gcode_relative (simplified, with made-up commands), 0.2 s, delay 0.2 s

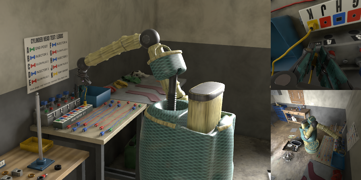R 830 -162 917, 33 -10 -94, 32 95 1, 13. Base. Camera -654 1433 1561, 52 -81 -27, -84 -55 2

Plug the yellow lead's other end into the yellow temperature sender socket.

G91 G1 X0.9 Y0.3 Z0.0 A0.0 B0.2 C-0.3 S23.0
